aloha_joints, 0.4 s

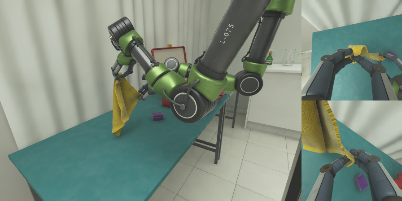R joints -17 4 105 24 -73 53, 625 -38 214, 84 4 -54, 36 -79 50, 0, tips 0 -7 146, 12 4 147, -12 5 147. L joints -7 18 114 39 -99 83, 634 91 340, 63 -6 -77, -26 -96 -14, 0, tips 0 9 144, 12 -6 146, -12 -3 145. Torso joints 708. Base. Camera 86 604 473, 56 -76 -33, -82 -58 -4
[-0.115, 0.310, 1.988, 0.674, -1.731, 1.441, 0.00, 0.000, 0.009, 0.144, 0.012, -0.006, 0.146, -0.012, -0.003, 0.145, -0.303, 0.063, 1.832, 0.417, -1.272, 0.918, 0.00, 0.000, -0.007, 0.146, 0.012, 0.004, 0.147, -0.012, 0.005, 0.147, 0.708, 0.000, 0.000, 0.000]

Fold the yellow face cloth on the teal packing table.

[-0.144, 0.229, 2.057, 0.571, -1.776, 1.188, 0.00, 0.000, -0.021, 0.125, 0.012, 0.019, 0.131, -0.012, 0.019, 0.132, -0.280, 0.039, 1.930, 0.355, -1.416, 0.839, 0.00, 0.000, 0.027, 0.122, 0.012, -0.025, 0.129, -0.012, -0.022, 0.130, 0.708, 0.000, 0.000, 0.000]
